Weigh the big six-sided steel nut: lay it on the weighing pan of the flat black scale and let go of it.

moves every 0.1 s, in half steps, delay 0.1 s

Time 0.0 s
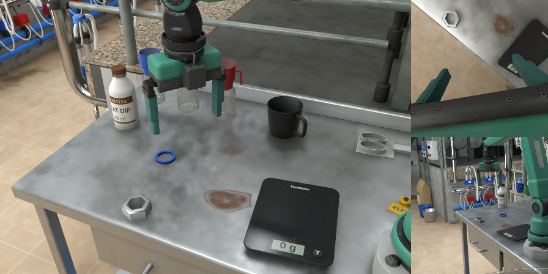C534 R489598407497600501588502547110

hold
R491510504500498500500
R473528509500494500500
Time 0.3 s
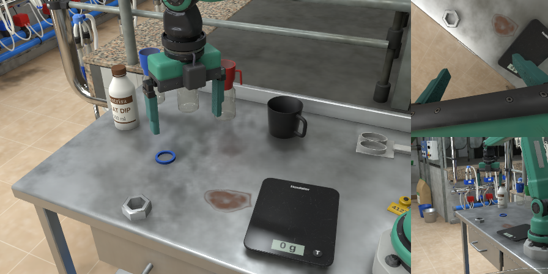C534 R489599407497600501588502547110

R452550516500488500500
R436568521501484498500
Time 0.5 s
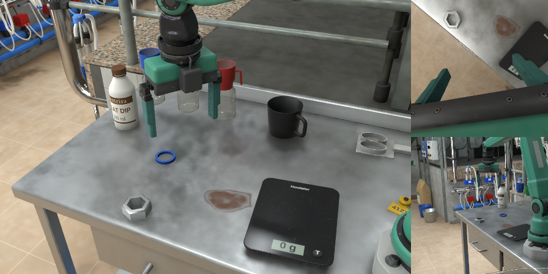C534 R485602409497600501587502550110

R425582524501482498500
R420590527501480498500
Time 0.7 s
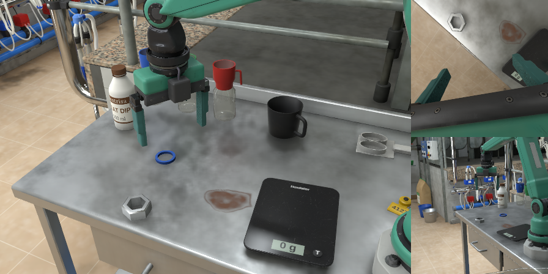C534 R481607410497600501585502553110

R420596527500480500500
R422598528500480500500
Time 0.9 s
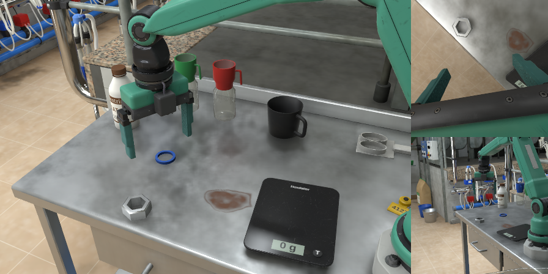C534 R472617413498600501581501559110

R428600526500482500500
R438598522500484500500
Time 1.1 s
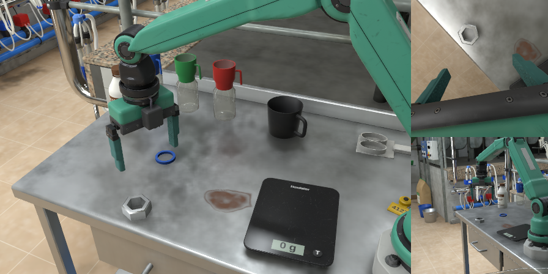C534 R466626415499600501577501564110

R452590516500488500500
R466578511501492502500
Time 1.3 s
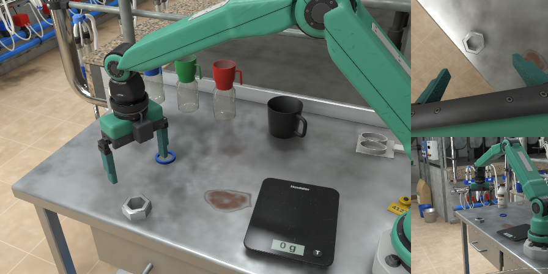C534 R461634417499600500574501567110

R479556507
R491532504
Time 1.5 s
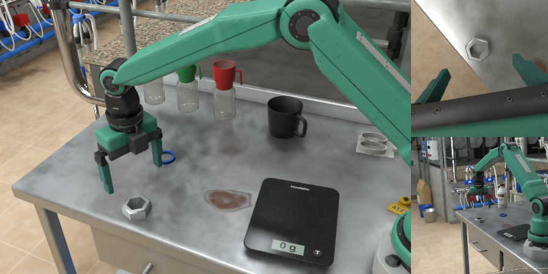C534 R459640418498600501573501568110

R498512501500500500500
hold
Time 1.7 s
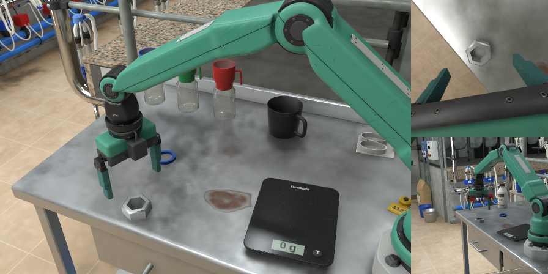C534 R458641418498600501573501568110

hold
R500504500
R501526498
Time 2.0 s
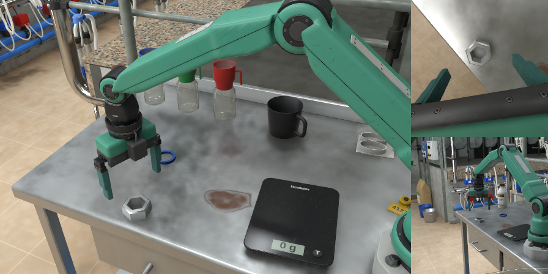C534 R458641418498600501573501568110

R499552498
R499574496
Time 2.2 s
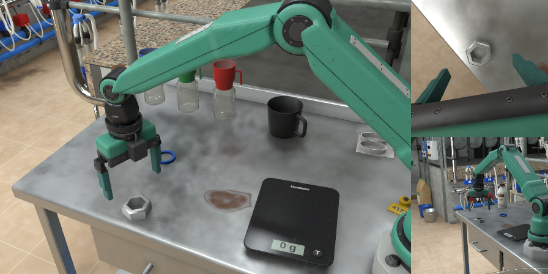C534 R458644418498600501573501568110

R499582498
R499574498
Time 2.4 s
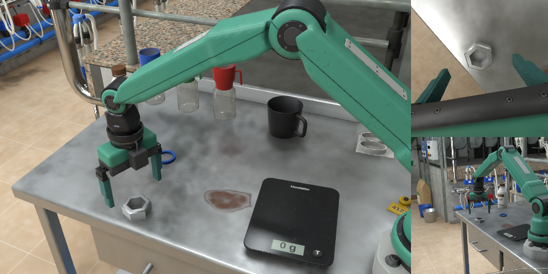C534 R458650418498600501573501568110

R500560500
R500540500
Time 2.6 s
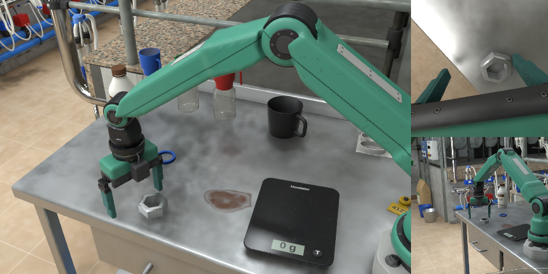C534 R458655417498600501573501568110

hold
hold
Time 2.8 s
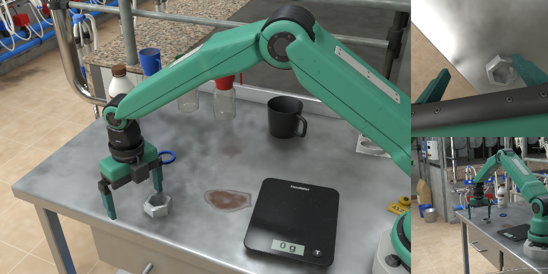C534 R458655418500600500573500568110

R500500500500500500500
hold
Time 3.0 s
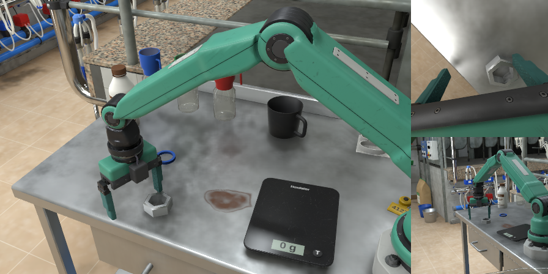C534 R458655418501600500573500568110

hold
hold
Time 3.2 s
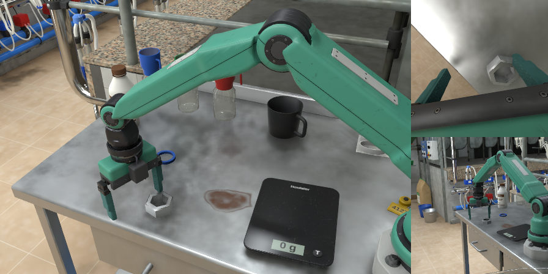C534 R458655418502600499574499568110

hold
R508480502
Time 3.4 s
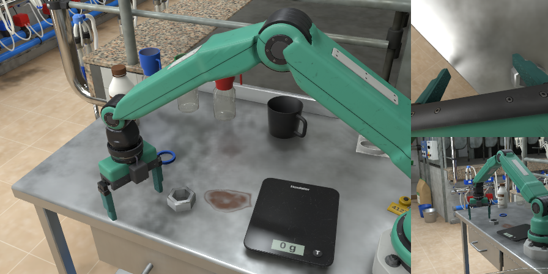C534 R458656418501600500573500568110

R521466506501502502500
R549464512501504504500
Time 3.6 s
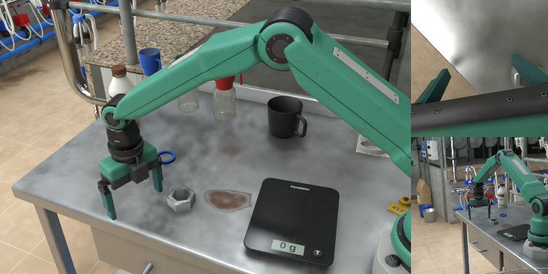C534 R459654418500600500573500568110

R574476519503508505500
R592494522503510505500
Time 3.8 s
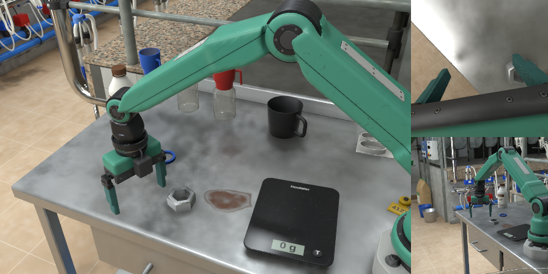C534 R463651419499600500574501567110

R595510523503510505500
R578530518501508504500
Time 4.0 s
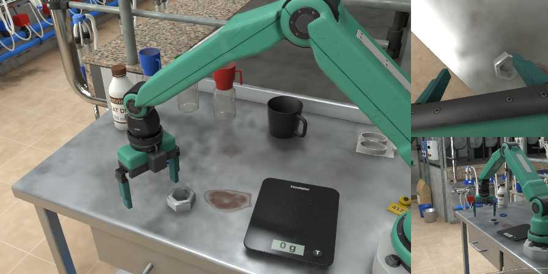C534 R471651421497600501576502564110

R555544511501506502500
R529548506
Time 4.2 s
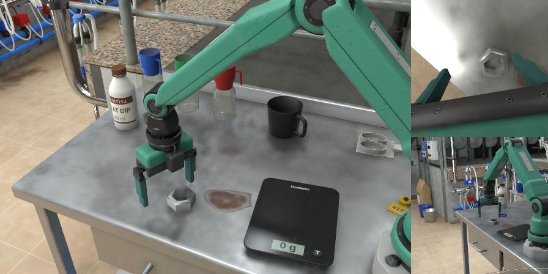C534 R478653422496600502578502563110

R513542504
R504528501
